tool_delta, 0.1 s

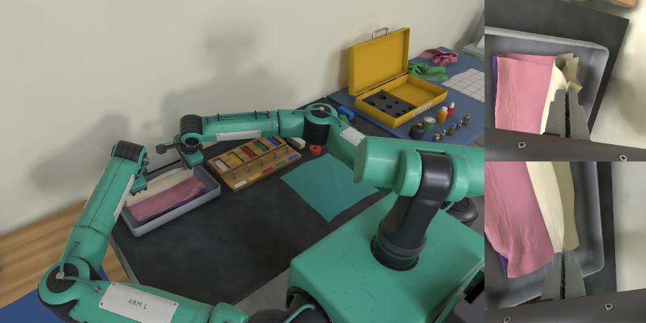R -194 804 909, -22 93 30, -55 -38 75, 2. L -347 803 795, -22 92 31, -55 -38 74, 2. Base. Camera 1748, 0 65 76, 100 0 0

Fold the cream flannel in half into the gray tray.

R499484505500500500498 L500483505500500500498 B500500500
